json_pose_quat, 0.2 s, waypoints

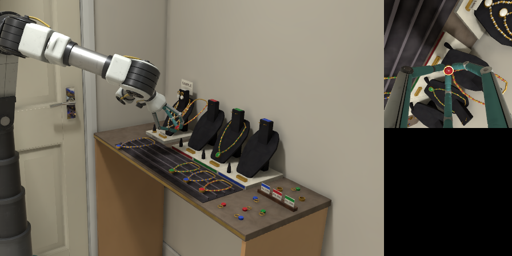R 650 -235 122, 65 -8 -75, 75 -5 66, 17, tips 0 -14 199, 14 8 199, -12 8 199. Base. Camera -541 -1544 722, 66 68 -32, 72 -69 4
{"arm": {"position": [0.650, -0.235, 0.122], "rotation": [0.267, 0.689, 0.634, 0.228], "gripper": 0.017, "thumb": [0.000, -0.014, 0.199], "index": [0.014, 0.008, 0.199], "middle": [-0.012, 0.008, 0.199]}, "base": [0.000, 0.000, 0.000]}

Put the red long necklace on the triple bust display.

{"arm": {"position": [0.734, -0.252, 0.111], "rotation": [0.324, 0.664, 0.616, 0.273], "gripper": 0.002, "thumb": [0.000, -0.001, 0.195], "index": [-0.006, -0.004, 0.191], "middle": [0.006, -0.003, 0.191]}}
